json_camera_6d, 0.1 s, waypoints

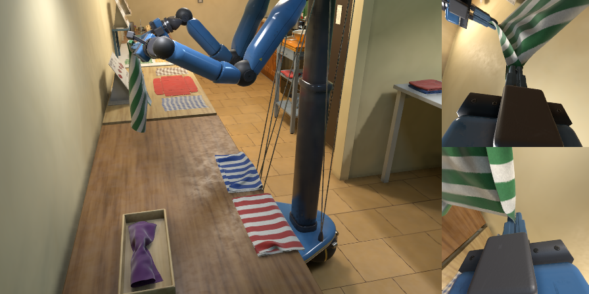R -360 -473 1640, -88 47 3, -43 -78 -45, 5. L -329 -384 1429, -60 -20 77, -50 85 -17, 2. Base. Camera 1540, -2 -91 -42
{"right": {"position": [-0.360, -0.473, 1.640], "rotation": [0.194, 0.411, -0.891, -0.434, -0.778, -0.454], "gripper": 0.005}, "left": {"position": [-0.329, -0.384, 1.429], "rotation": [0.624, 0.486, 0.612, -0.500, 0.850, -0.165], "gripper": 0.002}, "base": [0.000, 0.000, 0.000]}

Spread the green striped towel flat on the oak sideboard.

{"right": {"position": [-0.359, -0.473, 1.639], "rotation": [0.197, 0.408, -0.891, -0.432, -0.780, -0.453], "gripper": 0.000}, "left": {"position": [-0.329, -0.384, 1.429], "rotation": [0.624, 0.485, 0.613, -0.500, 0.850, -0.163], "gripper": 0.000}, "base": [-0.074, -0.024, 0.000]}
